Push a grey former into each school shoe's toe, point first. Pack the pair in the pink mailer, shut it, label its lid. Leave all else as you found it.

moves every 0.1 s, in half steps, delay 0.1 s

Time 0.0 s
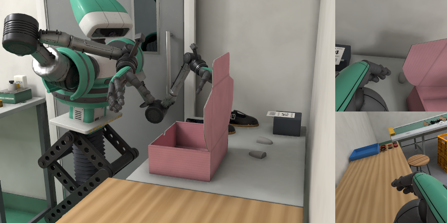C515 R477562511555562444431495428096t515488623i521606624m504606625r487607622l472604602e394516523 L544582620485564425402501520096t515512623i521394624m504394625r487393622l472396602e485621688

hold
Lm500502500
Li498500500m500519499r500511501l500502501
Li496500500m500544485r500542494l502524507
Li495500500m502555462r502563467l506554496
Lm502541456r503551448l507561468
Li498500500m502518469l505539455
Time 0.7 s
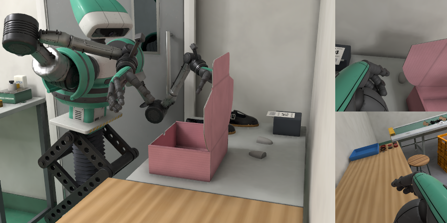C515 R477562511555562444431495428096t515488623i521606624m504606625r487607622l472604602e394516523 L544582620485564425402501520076t515512623i517395624m505447600r488449603l476437606e485621688

Ll501511465
Lm500501494l500499483
Li500501500m500500495r500500495
L528492489495506505500t500494501i500506501l501500497
L572480472485514514500t500489501i500511501e562462493
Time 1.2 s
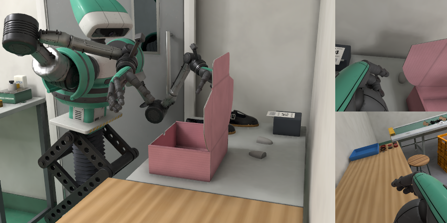C515 R477562511555562444431495428096t515488623i521606624m504606625r487607622l472604602e394516523 L545582620485564425402501520071t515512623i516396624m506456575r490460568l478461561e485621688

L605472458480524521500t500488501i500515501e588440483
L619474455480532521500t500487500i500514500
L609480455487538513500t500487500i500513500
L592488457492542502500t500487500i500505500
L579496462498546492500t500494500i500506500
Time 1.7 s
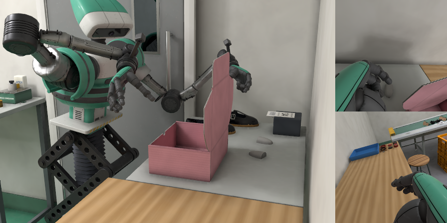C515 R477563511555562444431495428096t515488623i521606624m504606625r487607622l472604602e394516523 L569576609457550425411491546041t515492624i516417625m506456574r490460567l479461560e504606681

R498498500 L564506468502548481500t500496500
L549516474507550469500t500499500i500502500
L537524481510550458500t500487499i500512499m500500498r500499498l500500498
L526528488512548448500t500498500i499501500m501500500r500499500l500500499
L517534492515546441500t500491499i500510499m500500499r500500499
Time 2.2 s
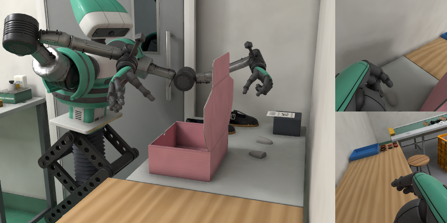C515 R477562511555562444431495428096t515488623i521606624m504606625r487607622l472604602e394516523 L582580603442565451439505579026t515482624i516426625m506456573r490460566l479461559e519578672

L511536495514544437500t500505500i500495500m500500501r500500501l500500501
L508538498513542433500t500504500
L506542501510542432500
L503546503508540432500
L503544505504540431500
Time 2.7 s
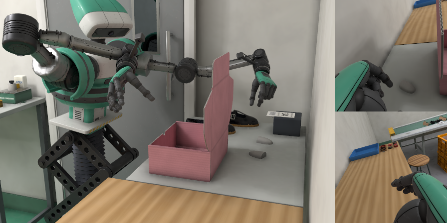C515 R477562511555562444431495428096t515488623i521606624m504606625r487607622l472604602e394516523 L585590603474594476480519596031t515485624i515422625m506456574r490460566l479461560e520567667

L502546508502538434500
L500544510502538434500
L500546510499536438500
L502544510498536443500
L505544511497534447500
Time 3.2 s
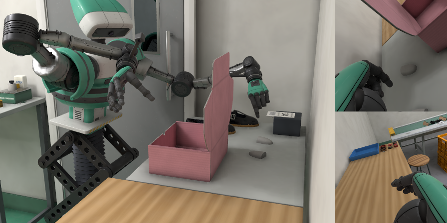C515 R477562511555562444431495428096t515488623i521606624m504606625r487607622l472604602e394516523 L588602606522595478523516596031t515485624i515422625m506456574r490460566l479461560e517585674

L507542513496532450500
L507542513495532452500
L510540514495534452500
L507532511497526462500
L503516505499514480500
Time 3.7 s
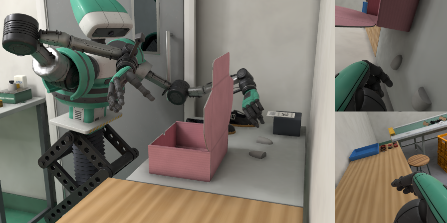C515 R477562511555562444431495428096t515488623i521606624m504606625r487607622l472604602e394516523 L590611608550579466551504586031t515485624i515422625m506456574r490460566l479461560e512596681

hold
L500500500
hold
L500504500
L507522496
L512544491
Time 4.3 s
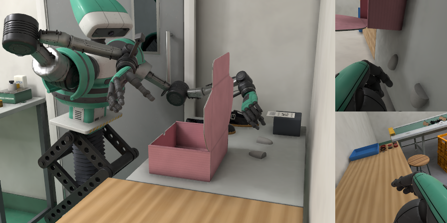C515 R477562511555562444431495428096t515488623i521606624m504606625r487607622l472604602e394516523 L591613608555575462557500582031t515485624i515422625m506456574r490460566l479461560e511597682

L514554488
L512552491
L511544493
L505532497
L501516498
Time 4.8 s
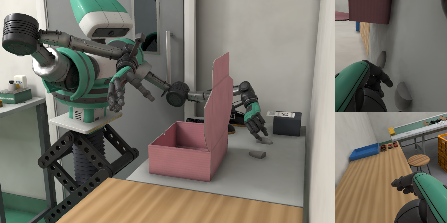C515 R477562511555562444431495428096t515488623i521606624m504606625r487607622l472604602e394516523 L594624606555575463557500582031t515485624i515422625m506456574r490460566l479461560e511597679

L500506500
hold
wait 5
L500502500
hold
L500502500t500497500i500502500
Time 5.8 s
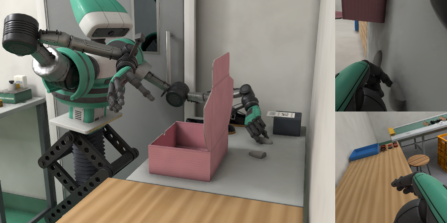C515 R477562511555562444431495428096t515488623i521606624m504606625r487607622l472604602e394516523 L595627606555575463557500582031t515485624i515422625m506456574r490460566l479461560e510597678

Lt500494500i500504500
L500502500
Li500504500
Lt501496500i500504500
hold
Lt501496500i500504500
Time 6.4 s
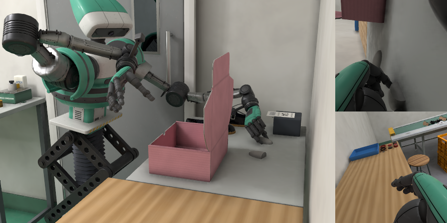C515 R476562511555562444431495428096t515488623i521606624m504606625r487607622l472604602e394516523 L595628606555575462557500582024t514480624i515426625m506456574r490460566l479461560e510597678

Lt501496500i500504500
Lt501496500
Lt501500500i501500500
Lt501496499i501504499m500500499r500500499l500500499
Lt501491498i501509498m500500497r500500497l500500497
Lt501489498i501511498l501500497
Lm500500497r500500497
Lt502490498m500500497r500500497l501499498
Li502511498m500500497l501500498
L500502500t502490498m500500497r500500497l500500498
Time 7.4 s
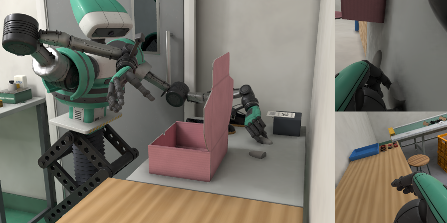C515 R476562511555562444431495428096t515488623i521606624m504606625r487607622l472604602e394516523 L595628606555575462557500582019t514476624i515429625m506456569r490460562l479460555e510597678

Lm500500497r500500497l500500498
L499488502
L495460505m500500497r500499497l500499498
L495434505498498499500t501491499i501509499m500500497l500499498
L493424506t500495499i500505499m500499498r499499498
L493440504t500496500i500504500m500499500r499498500l500499500
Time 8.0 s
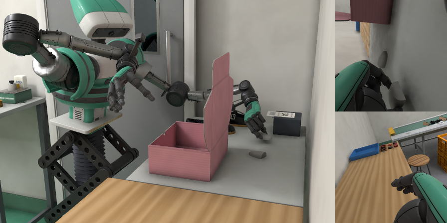C515 R477562511555562444431495428096t515488623i521606624m504606625r487607622l472604602e394516523 L594621607555574462556500583019t515477624i516429625m506456564r491459558l479460552e511597680

L497466503t500496499m500500502r499499501l500500501
hold
Lm500500502r500500501l500500501
hold
hold
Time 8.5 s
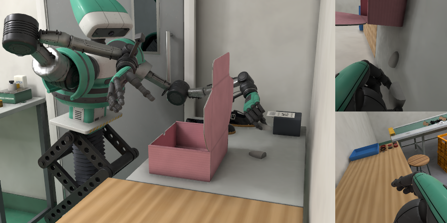C515 R477562511555562444431495428096t515488623i521606624m504606625r487607622l472604602e394516523 L593613607556574462556500583020t515477624i515428626m506456566r490458558l478459553e512596681

R498490500e498482509 L500490500e500488498
R498478500e496456517 L500474500e498472499
R496460501500500498500e495432524 L500456500e495452497
R497450503e496424526 L496450501e495442495
R497440503e494422526 L498442500500500498500e495436495
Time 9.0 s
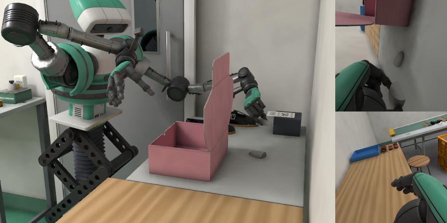C515 R476557511555561443431495428096t515488623i521606624m504606625r487607622l472604602e394509526 L593607607556574462556500583020t515477624i515428626m506455566r490458559l478459553e511591680

R498444500e497428523 L498446500e495438495
R500450500e498432519 L500448500e495438495
R502456500e502436516 L500456500e495440495
R502456500e503440514 L500456500e494440493
R500454500e501440514 L500456500e494440493
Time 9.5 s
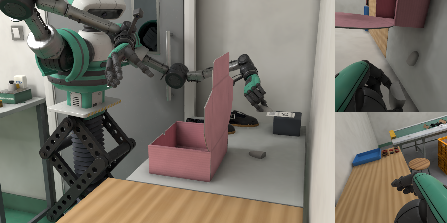C515 R476543511555561443431495428096t515488623i521606624m504606625r487607622l472604602e393491532 L593594607556573462556500583020t515477624i515428626m506455566r490458559l478459553e510575679

R500456500e501440514 L500456500e496440493
R500456500e503442514 L500458500e497442495
R500456500e503444512 L500458502e496444493
R500454500e503442512 L500456500e496442493
R500458500e505440513 L500458500500500502500e496442493
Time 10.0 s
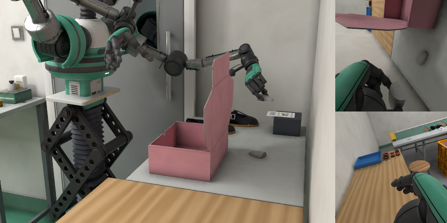C515 R476532511555561443431495428096t515488623i521606624m504606625r487607622l472604602e393476535 L593583607556573462556500583020t515477624i515428626m506455566r490458559l478459553e509561678

R500468500e511442512 L500468500e496446493
R500482500500500502500e511458510 L500482500e496462493
Re508478506 L500496500
R502500500
hold
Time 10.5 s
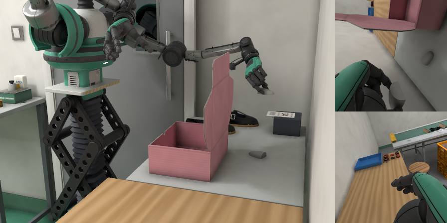C515 R476527511555562444431495428096t515488623i521606624m504606625r487607622l472604602e395464538 L593578607555574462556500583020t515477624i515428626m506455566r490458559l478459553e507550676

hold
hold
L513532485479484491500
L522568472457466486500
L495588489450456487500i501506499r500500501l501500501e422618525
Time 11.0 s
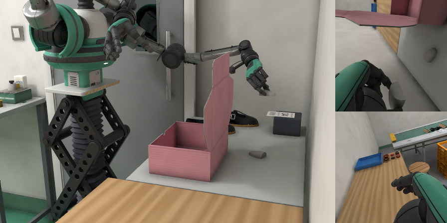C515 R476527511555562444431495428096t515488623i521606624m504606625r487607622l472604602e395464538 L595582605560569460551506586020t515477624i515428626m506455566r490458559l478459553e507552676

L461570516453458493500t500494499i501507498l501500500e400626555
L424552541465466498500t500493499i501508498m500500499r500500499e390616582
L404534554474474504500t500491499i501508498m500500498r500499498l500500498e391592584
L394518556484482510500t501490498i501509498m500500497r500499497
L395512558489488515500t501489498i501510498l500499498
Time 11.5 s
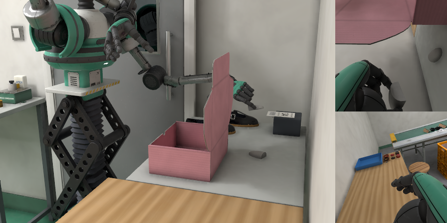C515 R477527511555562444431495428096t515488623i521606624m504606625r487607622l472604602e395464538 L582595612574555461524533591020t514477624i516429625m506455565r490458558l478459552e484579690

R500500498 L399506557496490517500
L399504557501492520500e414520562
L399500557506494523500e419512557
L399500557510494526500e426504553
L398498556516496531500e440498550
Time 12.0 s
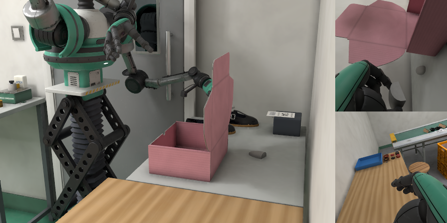C515 R477527511555562444431495428096t515488623i521606624m504606625r487607622l472604602e395464538 L556597626567566466511536593019t514477624i515430625m506456563r490457556l478458551e461587707

L401496549523496536500e457492541
L409496541531498542500e487490530
L423496529536498545500
L442500516540500546500
L462500503539500540500
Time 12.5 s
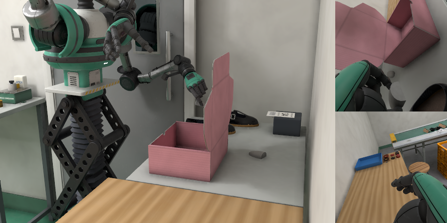C515 R476526511555562444431495428096t515488623i521606624m504606625r487607622l472604602e395464538 L534597637545587483501519598019t514477624i515430625m506456563r490457556l478458551e453585716

L482500500527500526500
hold
L499500502503500503500t501491498i501508498m500499499
Lt501495499i500505499
Lt501496499i500504499m500500501r500500501l500501501
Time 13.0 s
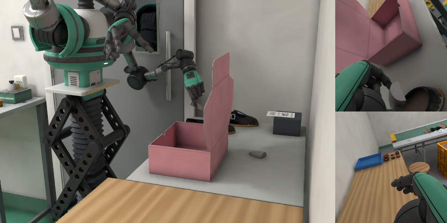C515 R477527511555562444431495428096t515488623i521606624m504606625r487607622l472604602e395464538 L529597638528596500499500600020t514477624i515429625m506455563r490457556l478458551e463584714

Lm500501503r500501502l501501502
L500502500
L504522501m500501503r500501502
L509544502500498500500
L511558502
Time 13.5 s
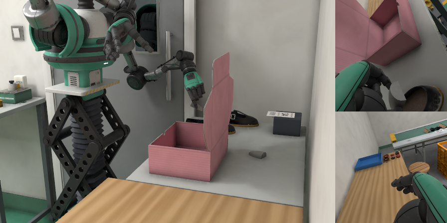C515 R476527511555562444431495428096t515488623i521606624m504606625r487607622l472604602e395464538 L529600638528596501499500600020t515477624i515429625m506456566r490458559l479459553e462584714

L511556502e483508496
L515544503
L519532502
L521522501
L520516499t500497500i501503500l500500501
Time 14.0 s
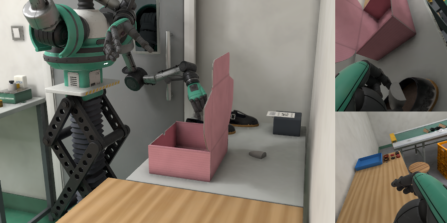C515 R476527511555562444431495428096t515488623i521606624m504606625r487607622l472604602e395464538 L533612639527596501498500600020t515477624i515429625m506456567r490459559l479459553e460585714

L515508501t500499500i500501500l500500501
Lt500501500i500499500l500500499
Lt500501500i500499500l500500499
Lt500502500i500498500
hold
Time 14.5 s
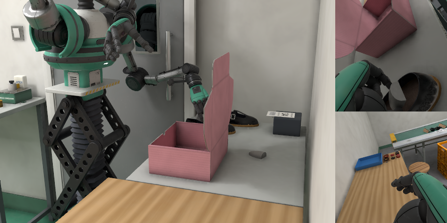C515 R476527511555562444431495428096t515488623i521606624m504606625r487607622l472604602e395464538 L535614639528596501498500600022t515479624i515427625m506456567r490459559l478459553e461585713

hold
Lt500501500m500500503r500500502l501501502
Li500499500m500500505r500501505l501502503
Lt500501500m500500506l501502503
Lr500501504l500502503
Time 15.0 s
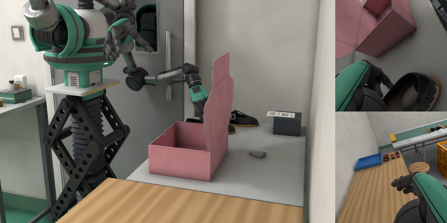C515 R476527511555562444431495428096t515488623i521606624m504606625r487607622l472604602e395464538 L535613639528596501498500600024t515480624i515426625m506456571r490459562l479461555e461585713

Ll500500502
L498484499m500500501r500500502l500500502
L494458499m500500501
L491442496500500502500t500506500i500494500l500500501
L487442489501500506500t500512500i500489500l500499501
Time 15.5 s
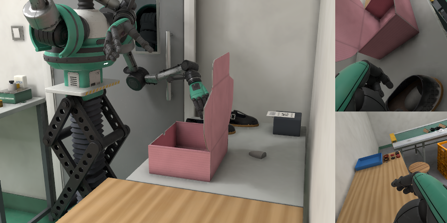C515 R477527511555562444431495428096t515488623i521606624m504606625r487607622l472604602e395464538 L534608639528596501498500600025t515481624i515425625m506457574r490460566l479462558e462585713

L482454478502502510500t501516500i500484500
L479468466502504516500t501518500i500483500
L478484460499506521500t500515500i500487500e527502460
L480496462494510524500i500491500e521504460
L482506467490516525500t500504500i500496500e513502468
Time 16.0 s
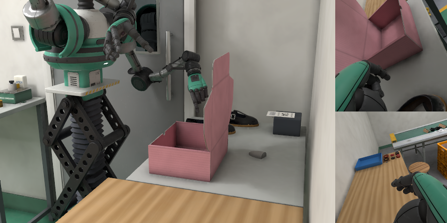C515 R476527511555562444431495428096t515488623i521606624m504606625r487607622l472604602e395464538 L529600632516599500501500600060t515504624i515402625m506456574r490460566l479461559e468584708

L484512477487518522500
L486514485484516518500
L487518489485516516500
L490516492488512511500
hold
